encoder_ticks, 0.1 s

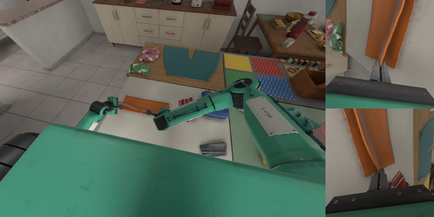R joints 75 1 -122 103 25 -84 35, 492 74 843, 68 2 -73, 73 -2 68, 3. L joints -18 36 4 117 -151 54 102, 497 409 844, 68 -5 -73, -73 1 -68, 3. Torso joints 726. Base. Head 12 58. Camera 121 17 1502, 52 11 -85, 21 -98 0
2899,2061,656,3219,2336,1097,2445,3,1844,2453,2098,3379,326,2660,3209,3,726,0,0,2048,2184,2708

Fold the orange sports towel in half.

2881,2050,639,3209,2302,1080,2464,0,1823,2436,2102,3369,314,2609,3196,0,726,0,0,2048,2183,2708
